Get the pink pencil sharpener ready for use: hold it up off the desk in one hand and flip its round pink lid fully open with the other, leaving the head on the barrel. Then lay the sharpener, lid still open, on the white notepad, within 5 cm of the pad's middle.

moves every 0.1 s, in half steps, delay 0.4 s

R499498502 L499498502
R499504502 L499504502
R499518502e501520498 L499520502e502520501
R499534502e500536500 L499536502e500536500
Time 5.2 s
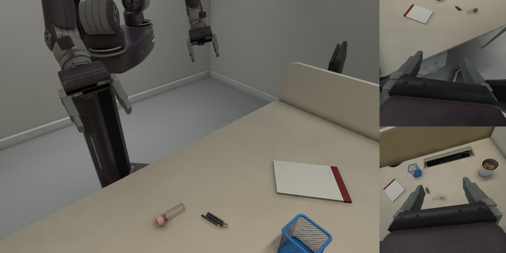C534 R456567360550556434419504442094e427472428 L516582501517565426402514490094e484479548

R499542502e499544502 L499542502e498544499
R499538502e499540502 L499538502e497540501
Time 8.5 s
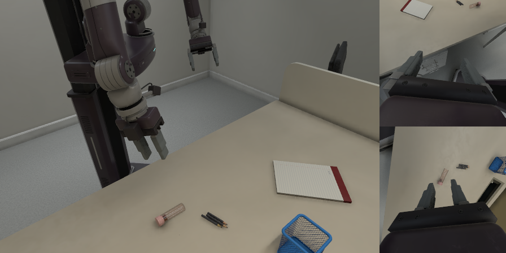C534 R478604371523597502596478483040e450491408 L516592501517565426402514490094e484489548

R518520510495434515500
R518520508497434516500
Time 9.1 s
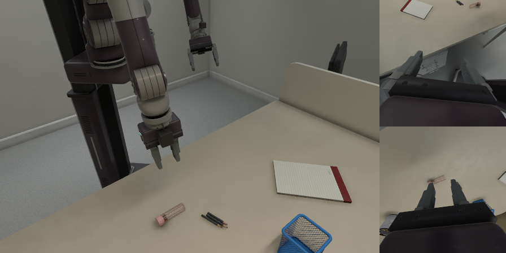C534 R484610373507600504587492549040e459497407 L516592501517565426402514490094e484489548

R517520506498436525500
R515520505497436527500
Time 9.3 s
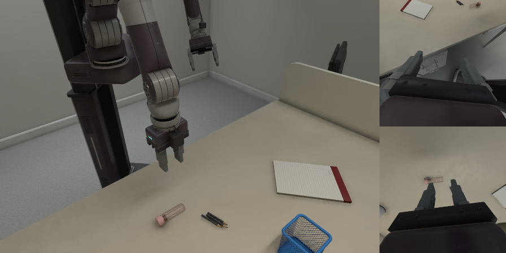C534 R486614374497600503568499573040e466501407 L516592501517565426402514490094e484489548

R516520503495438528500
R515522501494438530500
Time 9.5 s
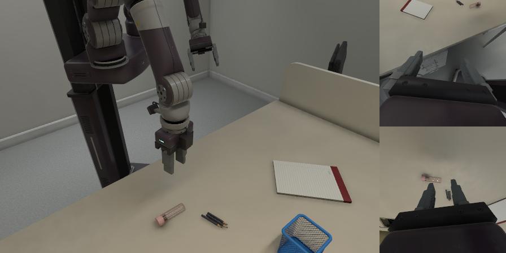C534 R488615374491600502554503584040e468502407 L516592501517565426402514490094e484489548

R513522498491440531500
R510524495490440535500
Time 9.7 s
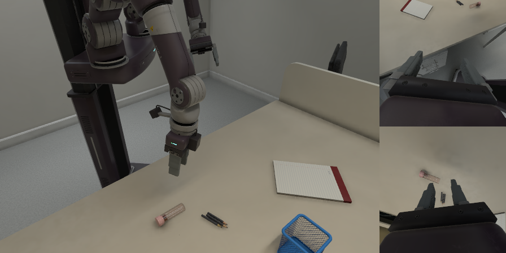C534 R490618375480598497526508596040e475508409 L516592501517565426402514490094e484489548

R507524492488442534500
R504524489486444533500
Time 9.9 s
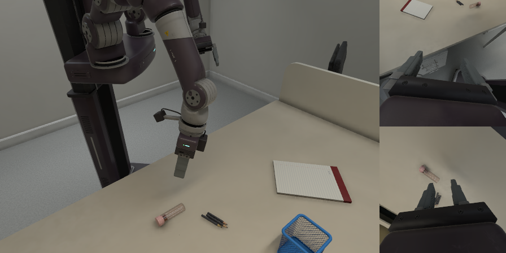C534 R492621375471595490502511599040e480511411 L516592501517565426402514490094e484489548

R500524487485450531500
R493526485486464523500
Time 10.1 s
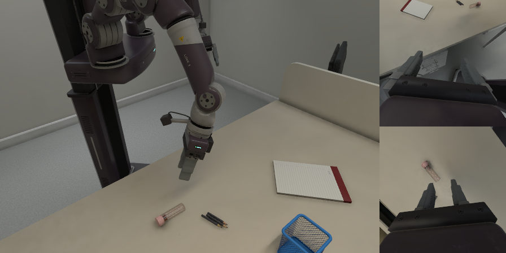C534 R493623374463591480479512597040e484516413 L516592501517565426402514490094e484489548

R487528483489478513500
R488518487494488506500
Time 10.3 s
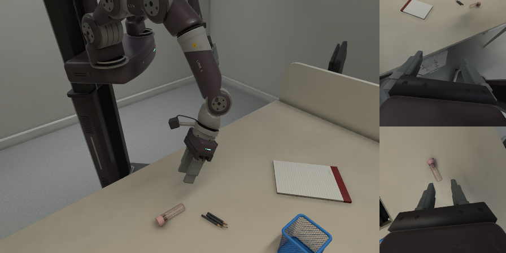C534 R494626373458585469457512590040e488521416 L516592501517565426402514490094e484489548

hold
hold
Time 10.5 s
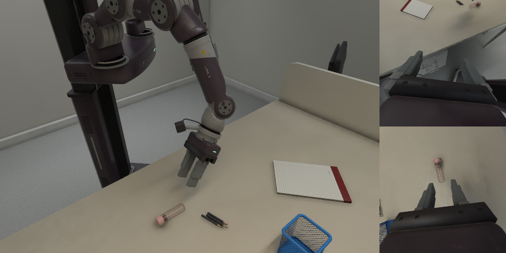C534 R494629371455578457441510580040e490526417 L516592501517565426402514490094e484489548

R499498504
hold
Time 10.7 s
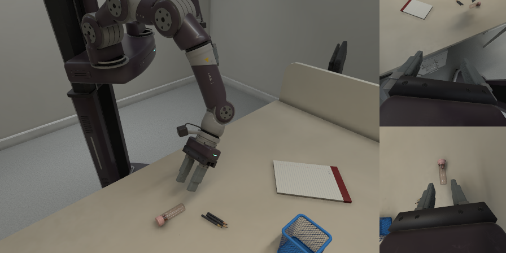C534 R493632369455575452436510576040e490529417 L516592501517565426402514490094e484489548

hold
hold
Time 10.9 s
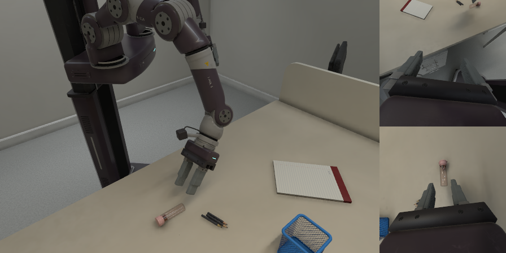C534 R492632369455575451435510575040e490529417 L516592501517565426402514490094e484489548

R495496502
hold
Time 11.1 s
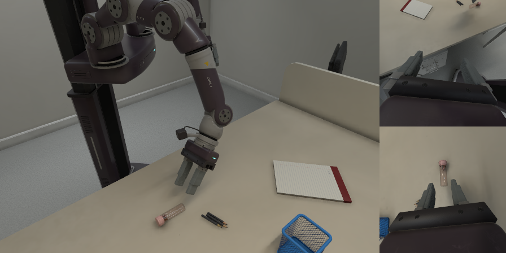C534 R493632369455575451435511575040e490529417 L516592501517565426402514490094e484489548

R497496501
hold
hold
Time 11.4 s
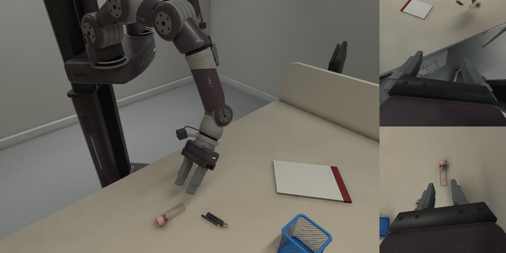C534 R493632369455575451435511575040e490528417 L516592501517565426402514490094e484489548

R489528488502508501495
R478556473502516501500
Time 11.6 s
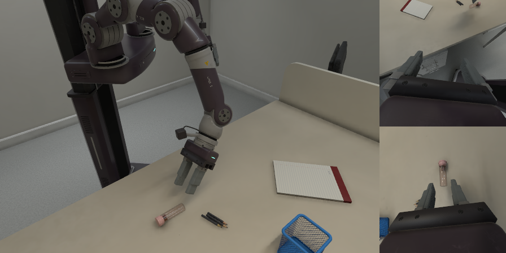C534 R492632369455575451435511575040e490528417 L516592501517565426402514490094e484489548

R471564469500514500500
R472550471501508498500
R476536479
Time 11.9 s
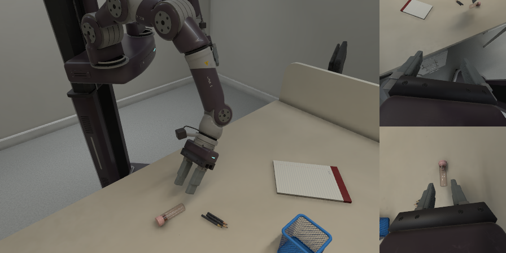C534 R492632369455575451435511576040e490531416 L516592501517565426402514490094e484489548

R481524487
R489512496
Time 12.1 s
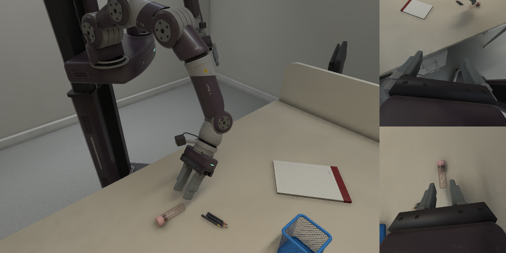C534 R490640365451575455441510580035e489538413 L516592501517565426402514490094e484489548

R496502499498500499500
hold
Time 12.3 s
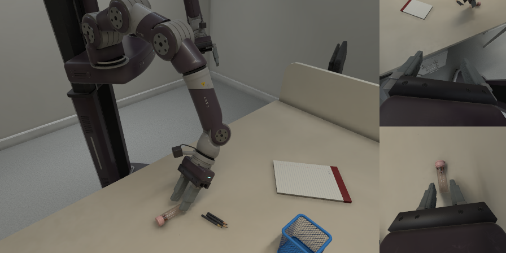C534 R487645362451575457443509581035e488542410 L516592501517565426402514490094e484489548

hold
R499498502500500500465
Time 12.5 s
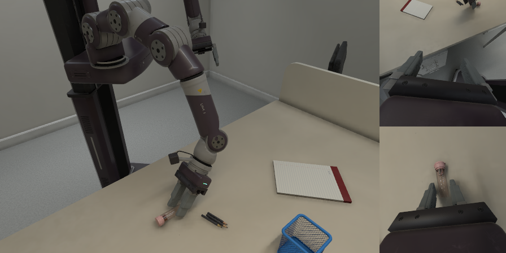C534 R485647361451576457443509581035e487544410 L516592501517565426402514490094e484489548

hold
hold
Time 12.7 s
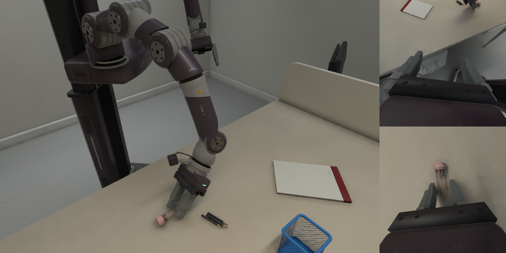C534 R485647361451575456443510581035e487544410 L516592501517565426402514490094e484489548

R497498501
hold
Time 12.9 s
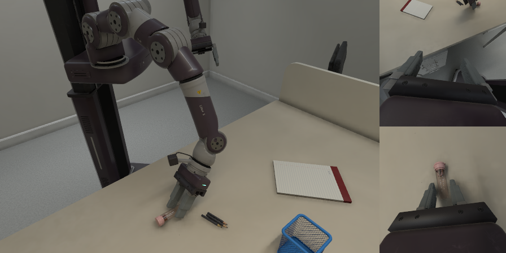C534 R485647361451575456443510581035e487544410 L516592501517565426402514490094e484489548

hold
R499466502 L507502486503512491500
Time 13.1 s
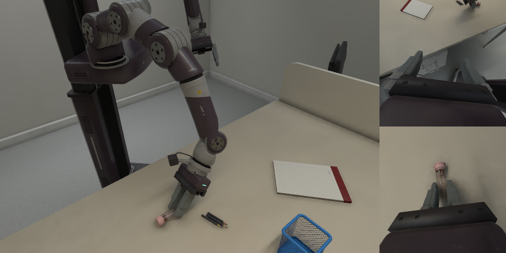C534 R485647361451575456443510581023e487544410 L516592501517565426402514490094e484489548

R499438502501502496500 L517506470505524479500
R501432504507514486500 L523506466507528475500
R499444508517528476500 L523506466507528475500
R500452511520536467500 L523506466507528473500
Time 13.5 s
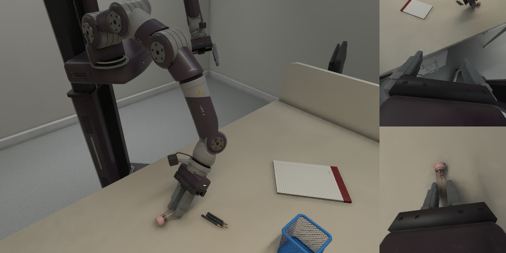C534 R485645361451575456443510581023e487542410 L517592500516565426402517493094e485490547

R503454510519540464500 L521506465509528474500
R506454513517542464500 L521506465509528474500
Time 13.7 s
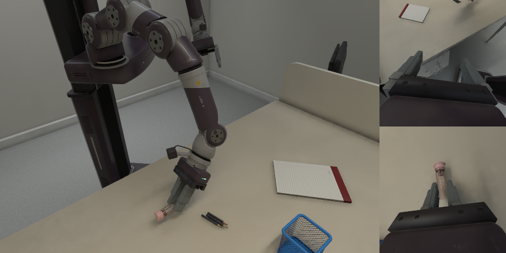C534 R485638361453578459446511583023e486534409 L519593496514566426403526504094e486491544

R509454516516544465500 L523506466507528475500
R512454521514546467500 L523506466507528475500
